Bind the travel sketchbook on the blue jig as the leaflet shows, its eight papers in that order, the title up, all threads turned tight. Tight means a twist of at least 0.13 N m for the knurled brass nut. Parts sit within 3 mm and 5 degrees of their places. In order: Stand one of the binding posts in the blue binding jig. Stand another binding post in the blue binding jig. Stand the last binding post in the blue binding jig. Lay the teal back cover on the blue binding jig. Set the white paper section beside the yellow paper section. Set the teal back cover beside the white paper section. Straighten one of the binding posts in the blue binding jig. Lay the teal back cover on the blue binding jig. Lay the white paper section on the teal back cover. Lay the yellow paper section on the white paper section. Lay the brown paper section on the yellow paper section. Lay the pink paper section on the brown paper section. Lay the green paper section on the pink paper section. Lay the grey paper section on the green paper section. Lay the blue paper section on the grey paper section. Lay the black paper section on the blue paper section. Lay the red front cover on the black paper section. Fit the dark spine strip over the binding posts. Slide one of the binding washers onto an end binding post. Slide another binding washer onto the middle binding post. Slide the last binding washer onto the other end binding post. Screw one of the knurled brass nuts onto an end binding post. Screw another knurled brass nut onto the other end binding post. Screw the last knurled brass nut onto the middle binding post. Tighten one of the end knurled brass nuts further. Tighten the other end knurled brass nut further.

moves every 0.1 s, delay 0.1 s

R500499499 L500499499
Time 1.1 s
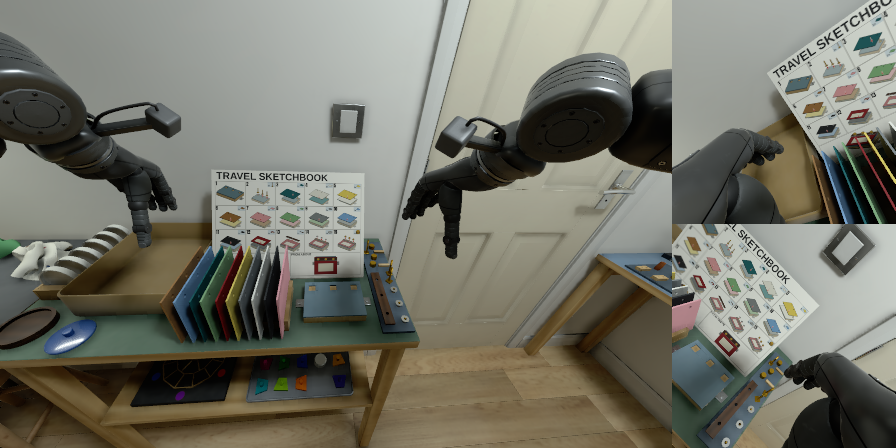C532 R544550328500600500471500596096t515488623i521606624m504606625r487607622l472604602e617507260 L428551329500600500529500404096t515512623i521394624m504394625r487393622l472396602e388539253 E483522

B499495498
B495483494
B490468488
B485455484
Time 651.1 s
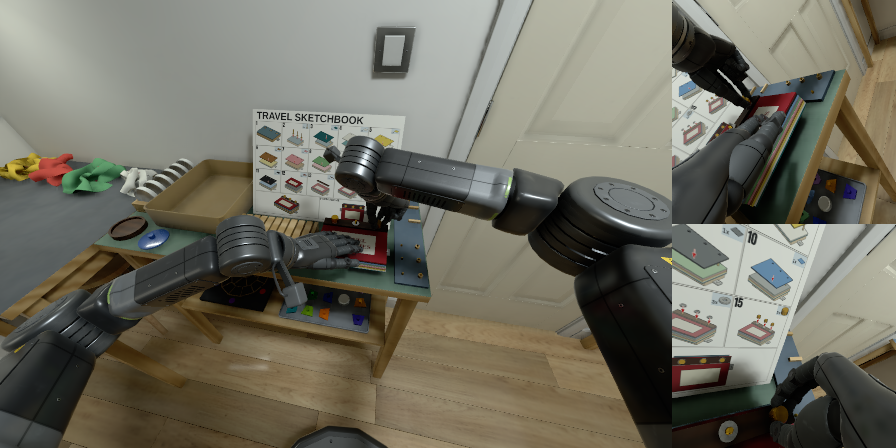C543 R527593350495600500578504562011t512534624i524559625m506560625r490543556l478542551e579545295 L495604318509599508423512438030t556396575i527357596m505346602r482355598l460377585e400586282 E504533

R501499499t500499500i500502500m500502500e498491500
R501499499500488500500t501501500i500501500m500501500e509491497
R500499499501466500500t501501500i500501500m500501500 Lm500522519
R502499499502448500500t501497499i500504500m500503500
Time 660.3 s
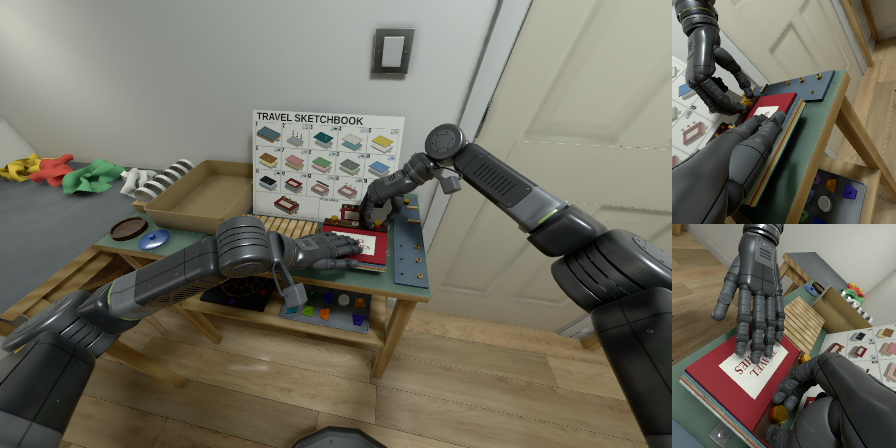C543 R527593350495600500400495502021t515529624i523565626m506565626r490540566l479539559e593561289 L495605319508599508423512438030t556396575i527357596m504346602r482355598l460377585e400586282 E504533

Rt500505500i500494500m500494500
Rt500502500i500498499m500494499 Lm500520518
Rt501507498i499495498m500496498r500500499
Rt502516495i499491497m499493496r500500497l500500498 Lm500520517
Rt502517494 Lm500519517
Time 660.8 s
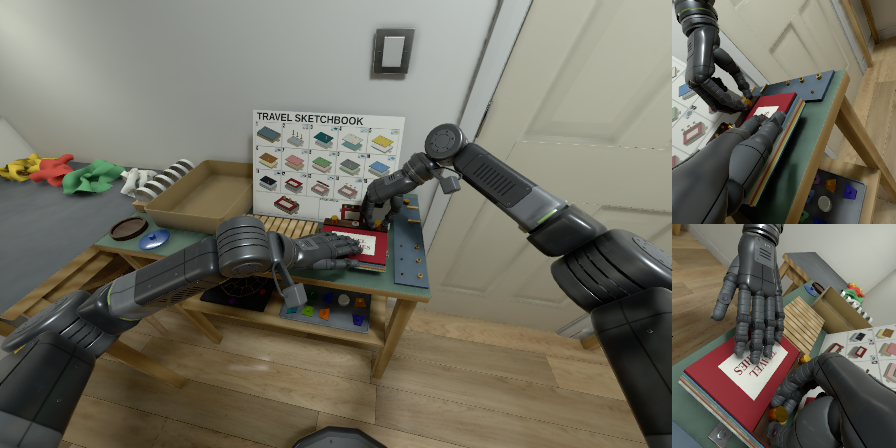C543 R527593350495600500400495502013t515532624i524560625m507560626r490540566l479539559e593561289 L495605318509599508423512438030t556396575i527357596m504346602r482355598l460377585e400586282 E504533

Rt501515495r500500497l501500497
R501499500499509499500t501515495i498491497m500493497r500500497 Lm501521518
R501499500499527499500m500492497l501501498e521497489
R501499500498543499500r500500497l500500498
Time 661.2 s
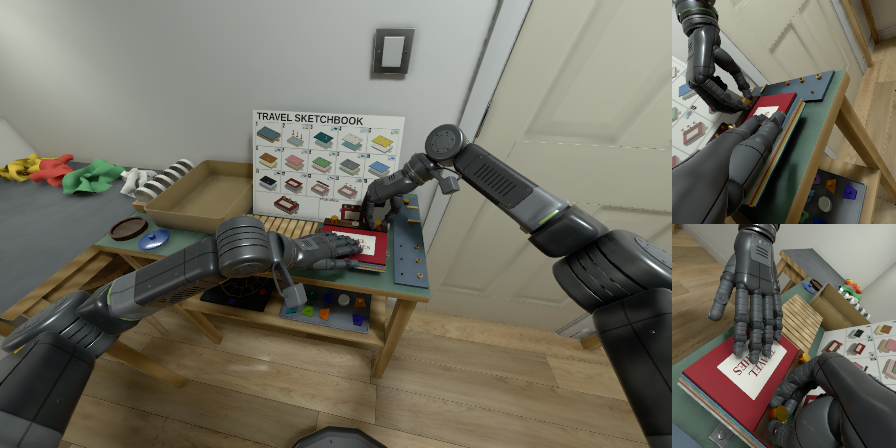C543 R527593350496600499400496509011t515534624i524559626m506560625r490540562l479539556e594561289 L495605319509599508423512438030t556396575i527357596m504346602r482355598l460377585e400586282 E504533

R501499499498551500500t502516495l500500498
R501499500498551500500t505519493i497489496m500490495r500501497l500500498
R501499500498551500500t508521492i497489496m500488494l500501498 Lm500521517
R501499501499551500500r500501498l500501498e502496499
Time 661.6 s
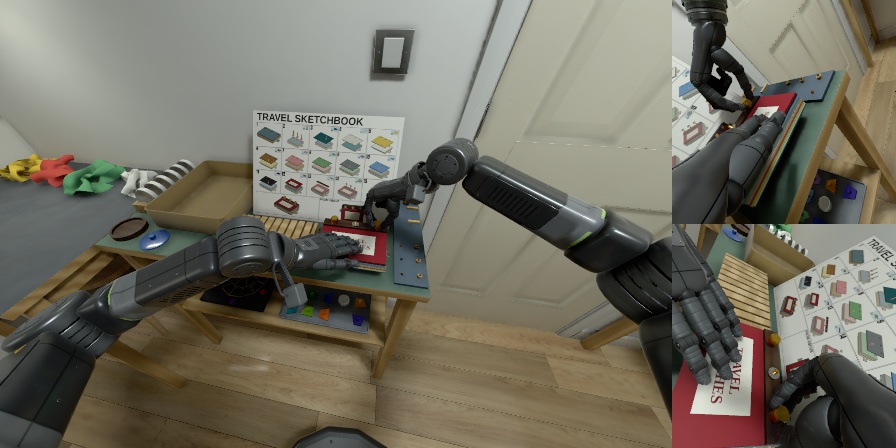C543 R527593350496600499425498566009t510535623i524557625m506561626r490540559l479540554e604559284 L495605319508599508423512438030t556396575i527357596m504346602r482355598l460377585e400586282 E504533

R501499501498553500500t511521492m499486494r500501498l500501498
R502499502499549500500t513520493
R502498501499532500500
Rt515521492r499501499l500501499 Lm500521518
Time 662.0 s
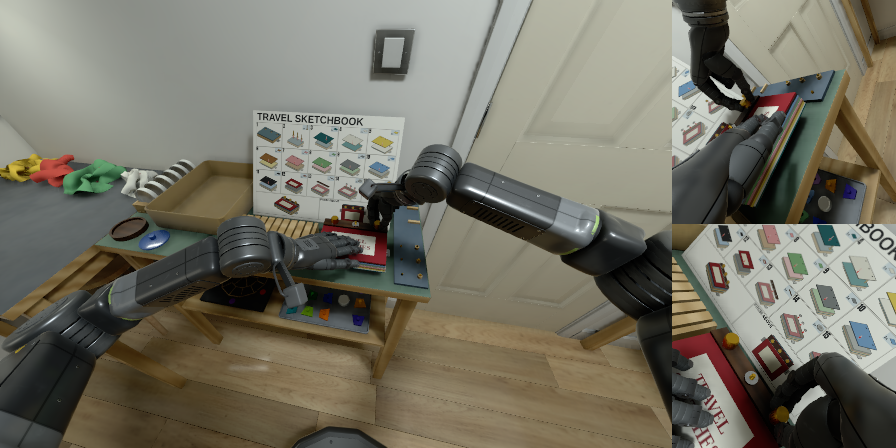C543 R527593350495600500478499598009t508535623i524557625m507561625r490541557l478541551e602557285 L495605319508599508423512438030t556396575i527357596m504347601r482355598l460377585e400586282 E504533

hold
R502499500500501499500 Lm500522519
R501499500t515522492i498489496r500501500
hold
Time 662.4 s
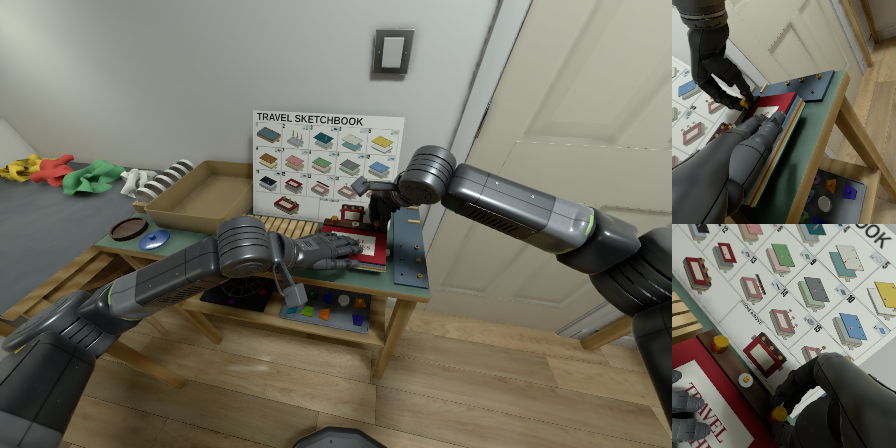C543 R527593350495600500485499599009t510535623i524558626m507559625r490542556l478542551e601557286 L495605319508599508423512438030t556396575i527357596m504347602r482355598l460377585e400586282 E504533

Rt512520493m499491496
Rt506509497i498495498m499496498
Rt499500500i499500500m500501500r500499500
Rt500499500i499501500m500502500
R500499499500500500500m501500500 Lm501521519
R500499499500486500500t501500500i499501500m500501500
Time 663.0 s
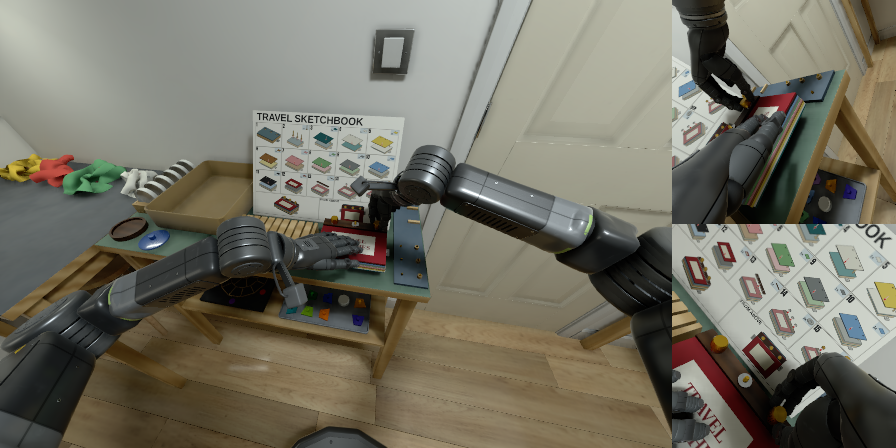C543 R527593351495600500485500599012t509533624i525560626m507560625r490542556l478542551e601557286 L495605319508599508423512438030t556396575i527357596m504347602r482355598l460377585e400586282 E504533

R500500499501467500500t501498500i500502500m500503500
R501500499502453500500t503495500i500506499m500506500r500499502l500499501 Lm501521518
R501500500503449501500t504495500i500506499m500506500r500499506l501498505 Lm500520518
R501499500503449501500t504497500i499503499m500503500r500499505l500499504 Lm500520517
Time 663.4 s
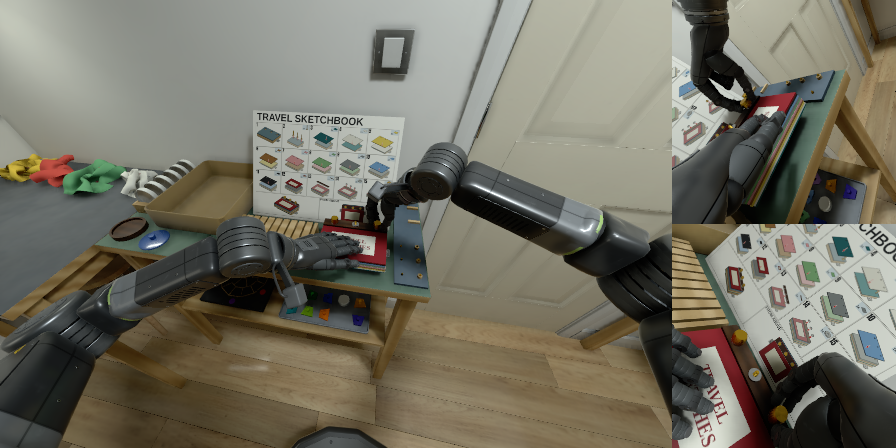C543 R527594350496600499452499588017t511531624i524562626m507563625r490541556l478542551e604559284 L495605319509599508423512438030t556396575i527357596m504346602r482355598l460377585e400586282 E504533

R500499500502449501500l501498504
R500499500503448500500i500499500r500500502l501499504
R500499500503447500500r500500502l501499504 Lm501521518
R500499499503456501500t501501501r500500502 Lm501521518
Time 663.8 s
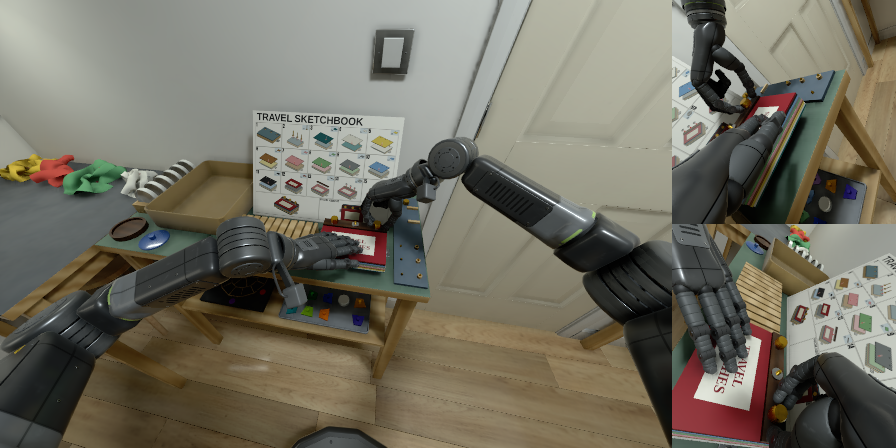C543 R527593351496600499408496540023t514528624i523566625m507566625r490540562l479539556e600562285 L495605319509599508423512438030t556396575i527357596m504347602r482355598l460377585e400586282 E504533

R499499499501474501500r500500502
Rr500500502l500500501
Rr500500502
hold
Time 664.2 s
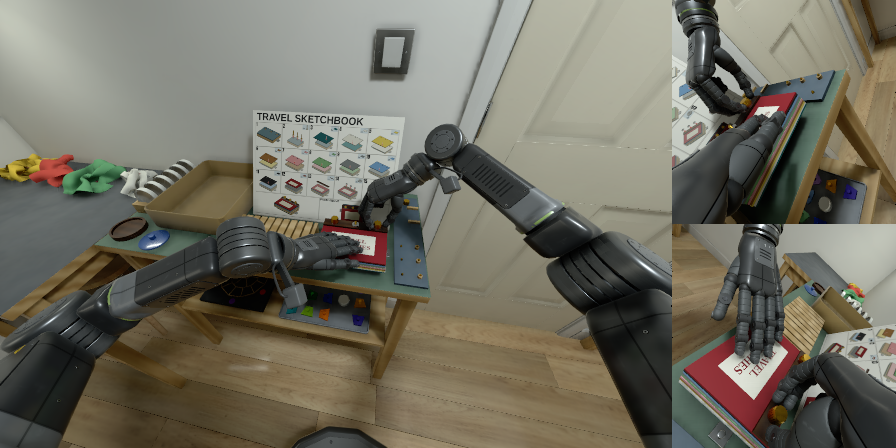C543 R527593350495600499400495501022t515528625i524565625m507566625r490540564l479539559e592563290 L495605319509599508423512438030t556396575i527357596m505347602r482355598l460377585e400586282 E504533

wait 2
Rt500506499i500496500m499495500 Lm500521518
hold
Rt500505500i500496500m500495500
Rt500499500i500496500m500495500
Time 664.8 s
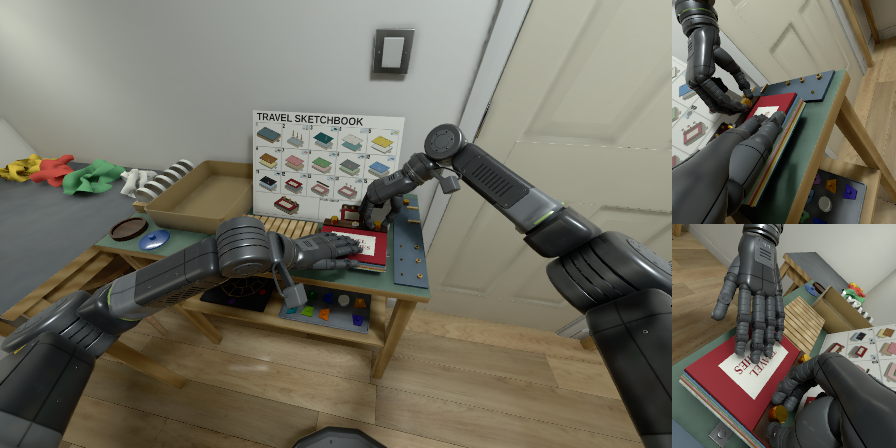C543 R527593351495600499400495502016t515532624i524563625m506563625r490540566l479539560e592563290 L495605319509599508423512438030t556396575i527357596m504347602r482355598l460377585e400586282 E504533

Ri500496500m501500500
Rt500505499i499499500m500498499 Lm500521517
Rt501515495i499496498m500495497r500500498l500501498
Rt502521493i498492497m499491496r500500497l501500497
R501500499500511500500t501515495i499493497m499492497l501500497e511497496 Lm500521518
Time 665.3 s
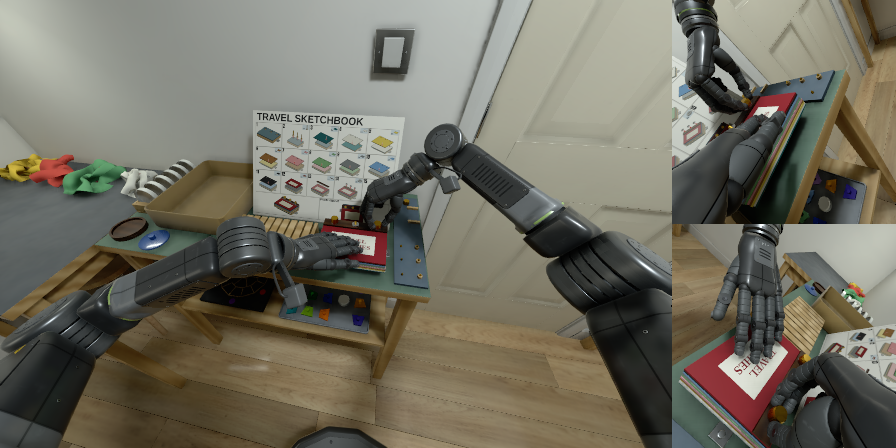C543 R527593351495600499400495502013t515533624i524561625m507561625r490540565l479539559e592562290 L495605319509599508423512438030t556396575i527357596m504347602r482355598l460377585e400586282 E504533

R500499499499532499500i498492498r500500497l501501497 Lm500522518
R500499500498548499500r500500497l501500498
R500499500498552500500l500500498
R501499500498551501500t505516495i499493497m500491496r500500497l500500498 Lm501522519
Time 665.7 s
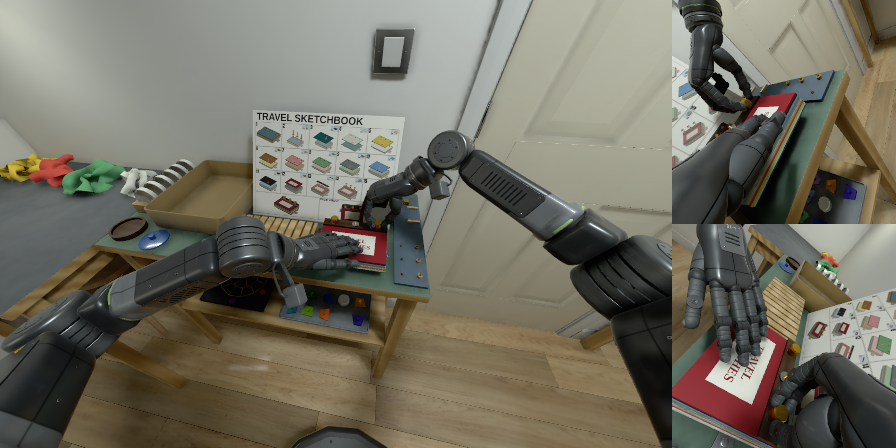C543 R527593350496600499406497535011t512535624i524560625m506560625r490540561l479540555e600561286 L495605319509599508423512438030t556396575i527357596m504347602r482355598l460377585e400586282 E504533

R501499500498550500500t507514495m500492496l500500498e508500495 Lm501523519
R500499500498551500500t509516495i498492497m500491496r500501497l500501498e496510501
R499499500497554500500t509516495i497490496l500501498 Lm501522519
R499498500498555500500t510518494i497489496m500491496
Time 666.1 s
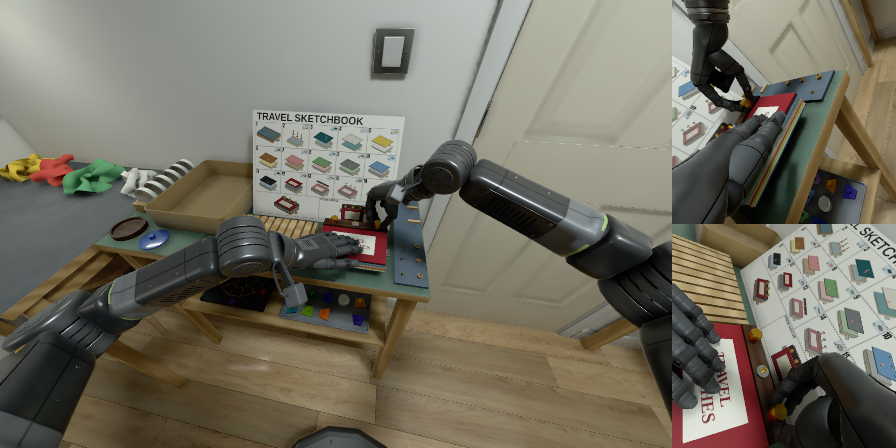C543 R528593350496600499446498584009t510536623i525560625m506559624r490540558l479540553e604561283 L495605319508599508423512438030t556396575i527357596m504347602r482355598l460377585e400586282 E504533

R499498500499540500500t511519493i497487495r499501499l500501499
R498498499500519500500m500497499l500501499
Rt513518494i497486495m499499500r499501499
R497498499
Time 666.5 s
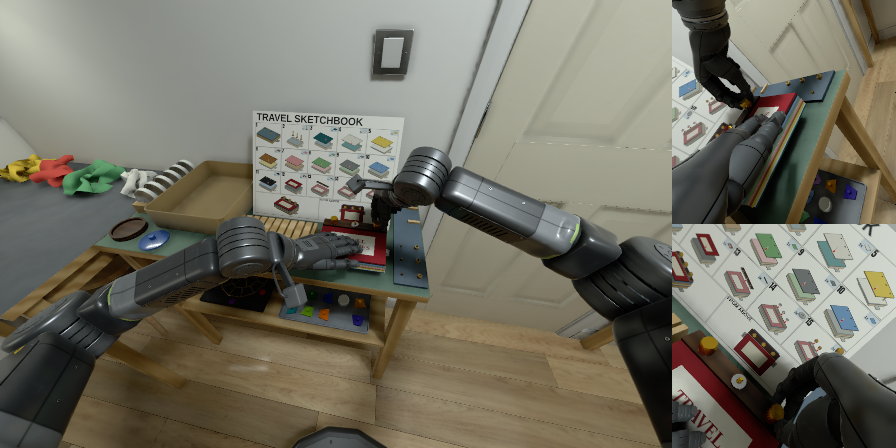C543 R528594351495600500496500600004t509538623i524561625m506553622r490542557l478541551e599562286 L495605319509599508423512438030t556396575i527357596m504347602r482355598l460377585e400586282 E504533

Lm501521518
R500499500500500500500t514516494i498486495m500497499r500501499
hold
hold
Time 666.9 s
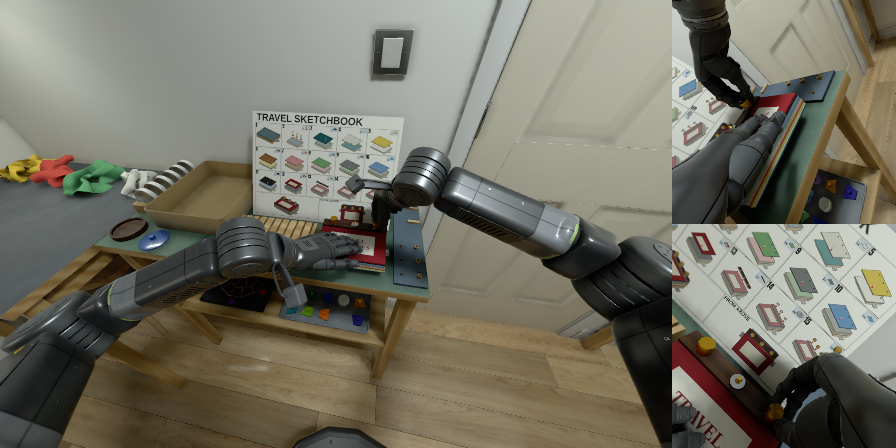C543 R528594351496600501497499600003t511539623i524561625m505552622r490542556l478542551e598562287 L495605319509599508423512438030t556396575i527357596m504347602r482355598l460377585e399586282 E504533

hold
R497499499t511516494
R496499499t506507498i498494498
R495498499t500499500i500501500m500501500 Lm501521518
R495498499499499500500
R496499499499496500500
